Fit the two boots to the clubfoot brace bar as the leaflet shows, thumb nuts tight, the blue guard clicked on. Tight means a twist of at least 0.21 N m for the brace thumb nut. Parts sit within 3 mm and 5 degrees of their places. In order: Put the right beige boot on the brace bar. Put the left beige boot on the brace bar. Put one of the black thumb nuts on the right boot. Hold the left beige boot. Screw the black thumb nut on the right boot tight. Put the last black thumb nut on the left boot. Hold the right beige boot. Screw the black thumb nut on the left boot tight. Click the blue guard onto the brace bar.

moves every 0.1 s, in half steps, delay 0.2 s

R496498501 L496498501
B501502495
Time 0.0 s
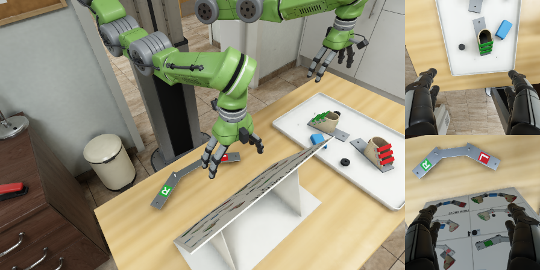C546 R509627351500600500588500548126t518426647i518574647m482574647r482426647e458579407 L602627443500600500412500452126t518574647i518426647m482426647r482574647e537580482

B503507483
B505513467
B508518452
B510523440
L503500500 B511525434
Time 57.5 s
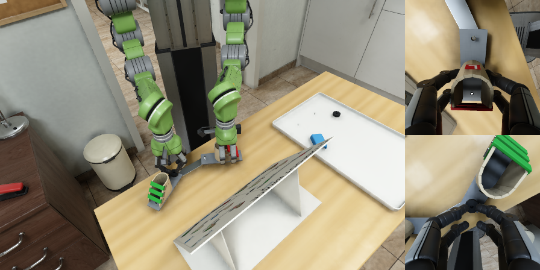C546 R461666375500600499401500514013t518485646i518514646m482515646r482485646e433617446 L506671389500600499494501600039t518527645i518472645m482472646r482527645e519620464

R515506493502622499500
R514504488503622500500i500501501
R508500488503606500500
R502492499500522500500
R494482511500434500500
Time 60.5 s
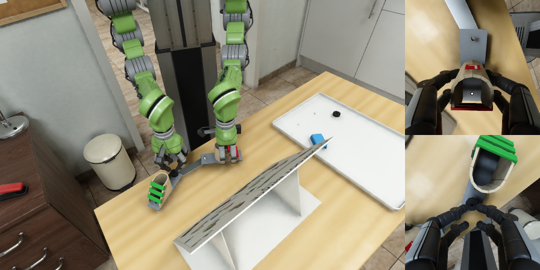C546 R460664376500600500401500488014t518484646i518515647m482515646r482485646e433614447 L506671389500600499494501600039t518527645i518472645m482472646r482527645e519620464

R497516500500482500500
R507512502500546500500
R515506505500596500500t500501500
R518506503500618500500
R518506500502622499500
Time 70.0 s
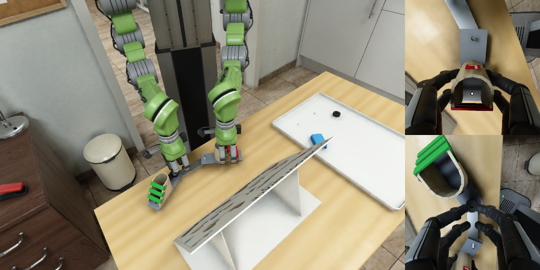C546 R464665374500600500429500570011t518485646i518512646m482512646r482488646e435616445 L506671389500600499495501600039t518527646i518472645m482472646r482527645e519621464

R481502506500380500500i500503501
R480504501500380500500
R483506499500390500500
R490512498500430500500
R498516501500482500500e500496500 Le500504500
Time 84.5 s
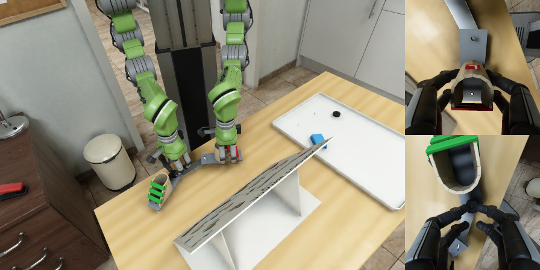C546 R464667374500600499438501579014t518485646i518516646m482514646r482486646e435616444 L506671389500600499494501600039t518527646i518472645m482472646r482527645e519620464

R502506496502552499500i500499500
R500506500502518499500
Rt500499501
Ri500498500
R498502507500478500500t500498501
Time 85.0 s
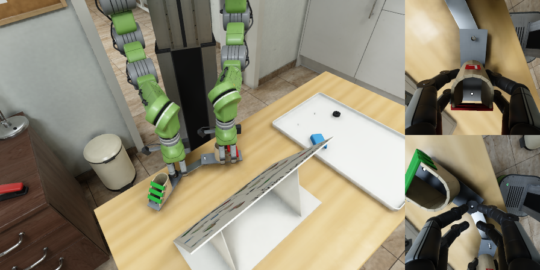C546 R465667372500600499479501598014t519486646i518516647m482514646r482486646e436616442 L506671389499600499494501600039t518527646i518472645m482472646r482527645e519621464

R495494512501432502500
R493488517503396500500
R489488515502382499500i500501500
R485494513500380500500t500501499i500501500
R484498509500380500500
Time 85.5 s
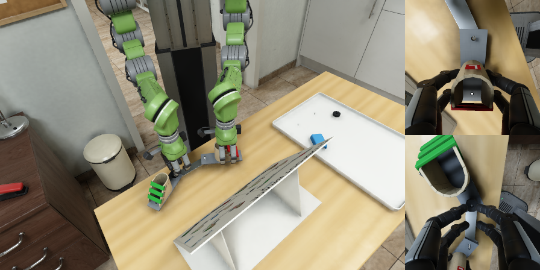C546 R463665375500600500423500564014t519484647i518514647m482514646r482486646e434613445 L506671389499600500494500600039t518527646i518472645m482472646r482527645e519621464

R483502504500380500500
R482506500500380500500
R485508498500402500500
R492514499500450500500e497508500
R501514502500508500500 Le500502500
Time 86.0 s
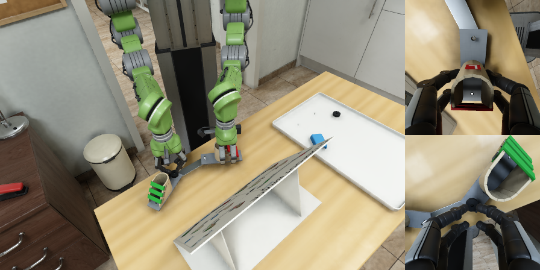C546 R459666375500600500407500464013t519485646i518515647m482514646r482486646e432609447 L506671389500600499494501600039t518527646i518472645m482472646r482527645e519621464

R510510505500568500500
R517510504500606500500
R518508503503622500500t500499501
R518508500503624500500
R516508494502622499500t500498501
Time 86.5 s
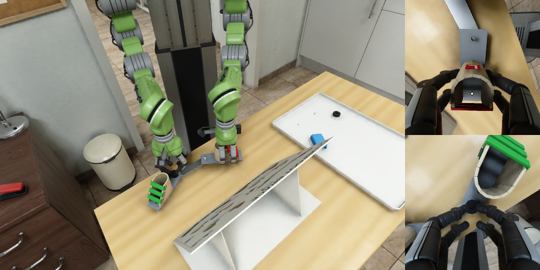C546 R462667375500600499403500523012t518486646i518515646m482514646r482486646e433613447 L506671389500600499494501600039t518527646i518472645m482472646r482527645e519621464

R513508491502622499500i500500501
R512506489503622500500t501497501i500500501e508508482
R511506491503600500500t501497501
R505506496502554499500t501498501
hold
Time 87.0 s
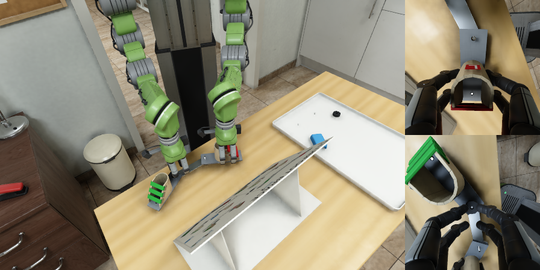C546 R465667372499600500472500596014t518485646i518515646m482514646r482486646e436616442 L506671389500600499494501600039t518527646i518472645m482472646r482527645e519621464

Rt500499501
Ri500501501
R500502506500478500500t500493501i500507501m500506500r500494500
R498496513500432500500t500487500i500513501m500511500r500489500
R493492517502396499500t500486500i500513501
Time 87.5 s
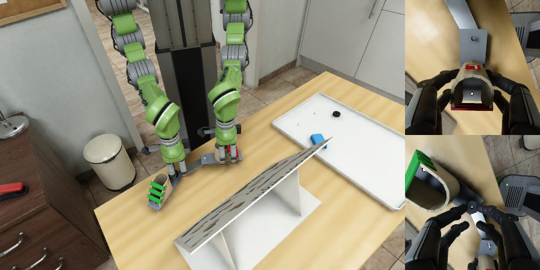C546 R465667372500600500473500596016t519484647i518516647m482515646r482485646e436616443 L506671389499600499494501600039t518527646i518472645m482472646r482527645e519621464

R488492516502382499500t500494499i500506499
R485498513500380500500t500501499i500501499
R484500509500380500500i500498499
R481500503500380500500t500503500
R482500500500380500500
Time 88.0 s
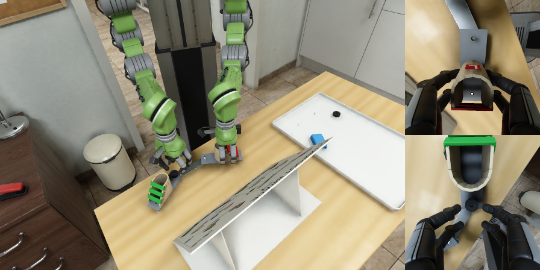C546 R462666376500600500403500524036t519473646i518526647m482525646r482475646e433612447 L506671389499600499494501600039t518527646i518472645m482472646r482527645e519621464

R486502499500402500500
R493508498500450500500
R499512498
R500514500
R500510500500500500500
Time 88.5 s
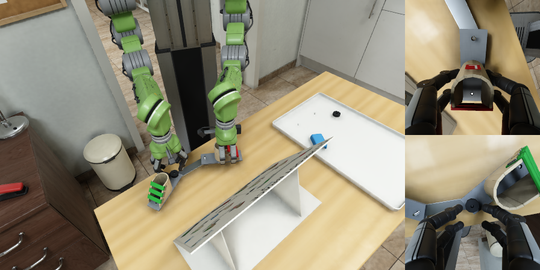C546 R459668375500600500409500458034t519475647i518525646m482525646r482475646e432610447 L506671389500600499494501600039t518527646i518472645m482472646r482527645e519621464

R500504500
hold
R500500503 Lt500466486r500451471
hold
R501500502t500505500i500495500m500496500r500504500
hold
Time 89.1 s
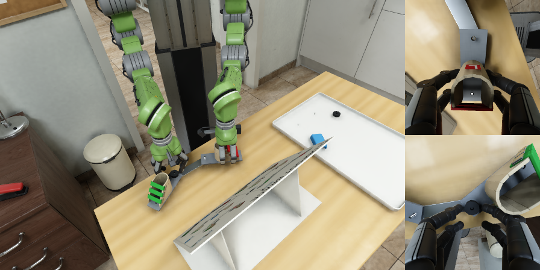C546 R459669375500600500409500458034t519475647i518525646m482525646r482475646e432611447 L506671389499600499494501600039t518527646i518472645m482472646r482527645e519620464

R500502500t500505500m500496500r500504500
Rt500505500i500495500m500496500r500504500
Rt499500500i500495500m500496500r500504500
Ri500499500m500496500r500504500
Ri500501499m500496500r500504500
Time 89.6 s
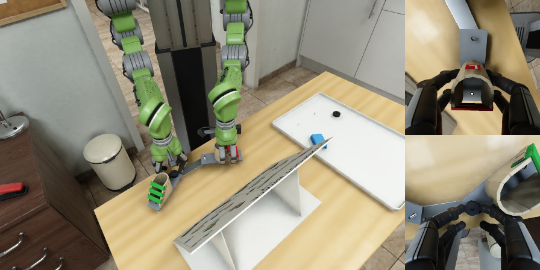C546 R459670375500600500409500458023t519480647i518520647m482520646r482480646e433611447 L506671389499600499494501600039t518527646i518472645m482472646r482527645e519620464

R500500503m500496500r500504500
Rt501501500m500496500r500504500
Ri500501500m500496500r500504500
Rm500496500r500504500
Rm500496500r500504500
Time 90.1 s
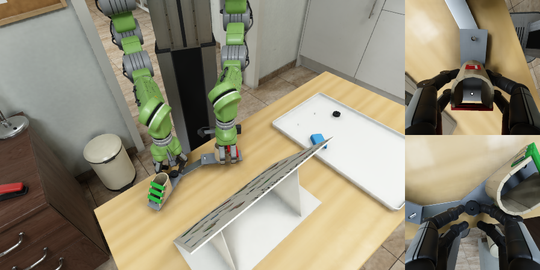C546 R459670375500600500409500458025t518479647i518521646m482515646r482485646e432611447 L506671389499600499494500600039t518527646i518472645m482472646r482527645e519620464

Rm500496500r500505500
Rm500495500r500505500
Rm500495500r500505500
Rm500495500r500505500
Rt500506498i500494498m500494497r500506497
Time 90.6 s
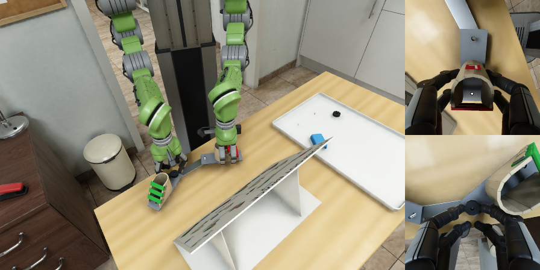C546 R459670375500600500409500458025t519480647i518521646m482509647r482491647e432611447 L506671389499600499494500600039t518527646i518472645m482473646r482527645e519620464

R501500502500516500500t500520492i500474489m500475485r500525485
R508500503500552500500t500532483i500458475m500461469r500539469
R513498502500578500500t500536478i500454469m500457462r500543462
R513498502500586500500i500454469m500457463r500543463
R513498499498588501500m500458464
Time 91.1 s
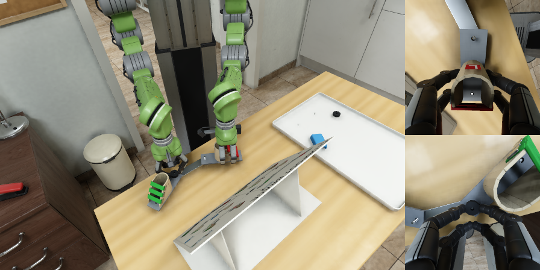C546 R460670376500600500402500482019t518483646i518518645m482505645r482495645e433612447 L506671389499600499494501600039t518527646i518472645m482472646r482527645e519620464

R513498497498590501500t500534479
R510498496500574500500r500542464e505504493
R504498499499538498500e502500496
hold
R498496501500502500500
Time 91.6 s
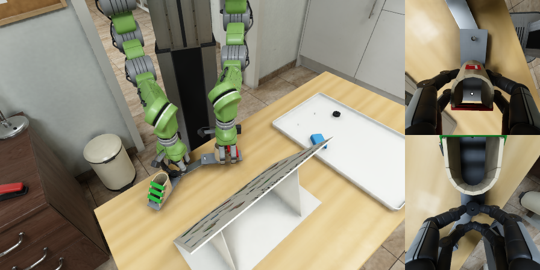C546 R463670375500600500414500551019t517483645i518519645m482505644r482496645e434615446 L506671389499600500495500600039t518527646i518472645m482472646r482527645e519620464

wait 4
R500496500
Rt502534480i499454469
Ri499454469
Ri498454469
R499496498i498454469
Rt501528485i498460477m500464473r500536473 Lt500472489i500541481m500542478r500458479
R500494500t501511496i499483494m500484492r500516492 L500502503t500489497i500517496m500518495r500482495
Rt500499500i500500501m500500501r500500501 L500500503t500501500i500500501m500500501r500500501
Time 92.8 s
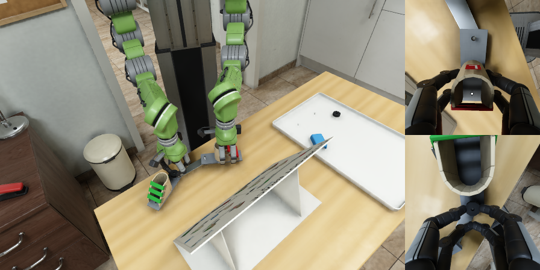C546 R463670375500600501415500552019t517483646i518518645m482505644r482496645e434614445 L506671389499600499495501600039t518527646i518472645m482472646r482527645e519620464

Rt500499500i500501500m500501500r500499500 L500500503t500501500i500499500m500499500r500501500
R498496501t500499499i500501499m500501499r500499499 Lt500501500i500499500m500499500r500501500
Rt500499499i500501499m500501499r500499499 Lt500501500i500499500m500499500r500501500
Rt500496500i500504500m500505500r500495500 Lt500505500i500496500m500496500r500505500
Rt501488500i500512500m500518501r500482501 Lt500512500i500489500m500489500r500512500
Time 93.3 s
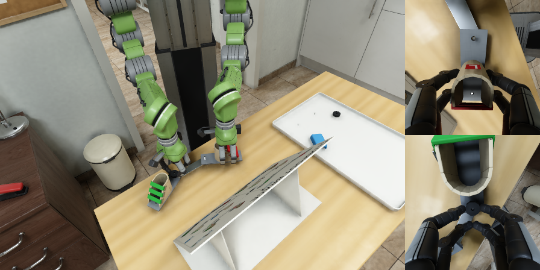C546 R463669374500600500415500553025t517480646i518521646m482507645r482493645e434614446 L506670389500600500494500600044t518530646i518470646m482470646r482530646e519620464

R500498503t501483500i500517500m500524501r500475501 L500498503t500510500i500489500m500489500r500511500
R500484503t501481501i500519501m500526501r500473501 L500482503i500493500m500492500r500507500
R500466503i500514501m500520501r500480501 L500464503m500497500
R497446497t501495500i500507500m500512500r500488500 L500442500
R492432488i500501500 L506426500
